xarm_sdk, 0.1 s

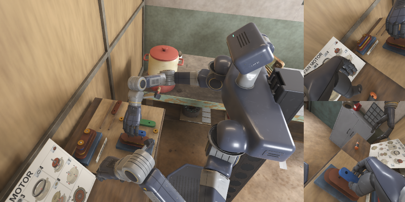R 436 61 134, -1 4 -100, -6 100 4, 18, tips 15 31 124, 22 65 125, 4 64 125, -12 63 122, -27 62 109. L 438 334 215, -1 -1 -100, -94 33 0, 40, tips 15 -19 124, 21 -74 126, 4 -74 126, -12 -75 122, -27 -76 110. Base. Camera 269 640 912, 12 -72 -69, -98 -20 4
right.set_servo_cartesian([436.4, 61.0, 133.9, 177.9, -0.5, -176.4])
right.set_gripper_position(159)
right.move_thumb(15.0, 31.2, 123.5)
right.move_index(21.7, 64.5, 125.1)
right.move_middle(4.0, 63.8, 124.5)
right.move_ring(-12.5, 62.6, 121.6)
right.move_little(-27.4, 62.1, 109.4)
left.set_servo_cartesian([438.4, 333.5, 215.1, 179.8, -0.4, -109.5])
left.set_gripper_position(350)
left.move_thumb(15.4, -19.1, 124.4)
left.move_index(20.6, -73.5, 125.7)
left.move_middle(3.8, -73.9, 125.6)
left.move_ring(-12.3, -74.5, 122.1)
left.move_little(-27.3, -76.3, 109.6)
base.move(0.0, 0.0, 0.0)

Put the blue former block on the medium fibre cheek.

right.set_servo_cartesian([435.5, 61.8, 130.3, 178.1, -0.5, -176.5])
right.set_gripper_position(28)
right.move_thumb(15.2, 61.6, 109.7)
right.move_index(20.5, 45.8, 118.2)
right.move_middle(4.0, 54.6, 120.8)
right.move_ring(-12.5, 56.7, 120.3)
right.move_little(-27.2, 62.6, 109.4)
left.set_servo_cartesian([438.4, 333.7, 215.1, 179.8, -0.4, -109.5])
left.set_gripper_position(354)
left.move_thumb(15.5, -18.6, 124.4)
left.move_index(20.5, -74.3, 125.7)
left.move_middle(3.7, -73.6, 125.6)
left.move_ring(-12.3, -74.6, 122.1)
left.move_little(-27.2, -76.3, 109.6)
base.move(0.0, -0.1, 0.0)
